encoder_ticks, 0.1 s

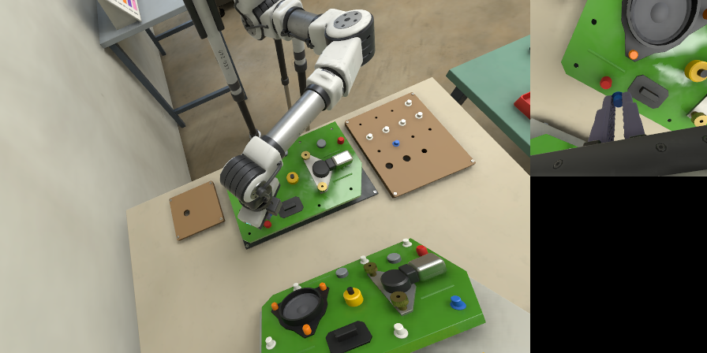R joints -20 105 92 84 75 89 73, 768 -223 110, -1 0 -100, -69 73 0, 12. Torso joints 628. Base. Camera 964 -179 705, -44 -2 -90, 37 91 -20
1821,3239,3096,3004,2899,3065,2878,12,628,0,0,2048

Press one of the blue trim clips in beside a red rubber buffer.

1903,3223,3115,2931,2913,3059,2872,0,628,0,0,2048
